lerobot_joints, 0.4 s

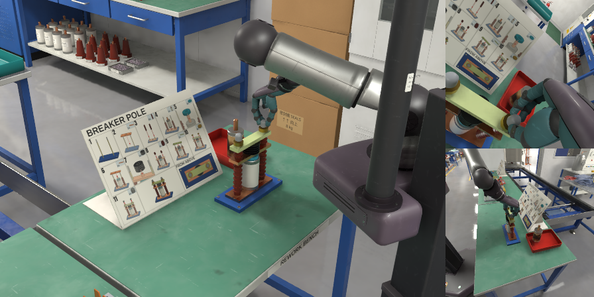R joints -46 72 -68 105 -62 -63 84, 582 47 1028, 0 0 -100, 91 42 0, 10, tips 16 31 124, 25 57 126, 6 55 124, -10 43 56, -22 41 51. Torso joints 857. Camera -733 795 1756, 80 -37 -48, -42 -91 1
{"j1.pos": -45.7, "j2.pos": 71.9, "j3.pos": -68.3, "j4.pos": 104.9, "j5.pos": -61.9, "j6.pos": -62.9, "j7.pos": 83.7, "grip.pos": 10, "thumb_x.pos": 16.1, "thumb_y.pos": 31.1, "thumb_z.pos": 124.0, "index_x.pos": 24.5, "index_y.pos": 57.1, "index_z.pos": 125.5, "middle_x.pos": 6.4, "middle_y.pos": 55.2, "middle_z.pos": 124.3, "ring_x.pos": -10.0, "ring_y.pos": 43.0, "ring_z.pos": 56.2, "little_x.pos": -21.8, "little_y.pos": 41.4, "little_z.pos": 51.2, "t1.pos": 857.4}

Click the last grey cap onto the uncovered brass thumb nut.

{"j1.pos": -45.9, "j2.pos": 71.8, "j3.pos": -68.3, "j4.pos": 105.1, "j5.pos": -62.1, "j6.pos": -63.1, "j7.pos": 83.8, "grip.pos": 0, "thumb_x.pos": 16.1, "thumb_y.pos": 34.3, "thumb_z.pos": 123.5, "index_x.pos": 24.0, "index_y.pos": 55.6, "index_z.pos": 125.1, "middle_x.pos": 6.6, "middle_y.pos": 54.7, "middle_z.pos": 124.4, "ring_x.pos": -10.1, "ring_y.pos": 43.2, "ring_z.pos": 56.1, "little_x.pos": -21.2, "little_y.pos": 40.6, "little_z.pos": 51.9, "t1.pos": 857.2}
